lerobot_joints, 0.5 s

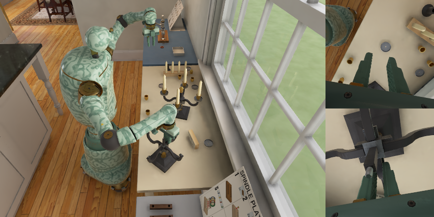R joints 85 66 -68 98 -138 122 121, 496 -395 133, 0 0 -100, -73 68 0, 12. L joints 148 64 -108 107 -115 138 -80, 413 342 335, -1 -1 -100, 94 33 -1, 26. Torso joints 271. Base. Camera 437 -1107 1023, 3 74 -68, 100 -4 0
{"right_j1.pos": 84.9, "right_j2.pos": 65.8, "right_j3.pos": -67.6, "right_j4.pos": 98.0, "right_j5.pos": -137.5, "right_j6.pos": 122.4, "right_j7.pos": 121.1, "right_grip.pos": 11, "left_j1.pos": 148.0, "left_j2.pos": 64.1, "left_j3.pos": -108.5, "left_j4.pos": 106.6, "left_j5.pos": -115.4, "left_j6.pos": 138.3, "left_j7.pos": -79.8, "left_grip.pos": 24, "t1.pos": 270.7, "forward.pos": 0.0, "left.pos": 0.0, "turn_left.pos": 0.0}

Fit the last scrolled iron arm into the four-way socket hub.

{"right_j1.pos": 83.9, "right_j2.pos": 65.8, "right_j3.pos": -67.3, "right_j4.pos": 97.8, "right_j5.pos": -137.1, "right_j6.pos": 121.2, "right_j7.pos": 121.6, "right_grip.pos": 0, "left_j1.pos": 147.9, "left_j2.pos": 63.9, "left_j3.pos": -108.4, "left_j4.pos": 106.4, "left_j5.pos": -115.4, "left_j6.pos": 138.2, "left_j7.pos": -79.7, "left_grip.pos": 24, "t1.pos": 270.4, "forward.pos": 0.0, "left.pos": 0.0, "turn_left.pos": 0.0}
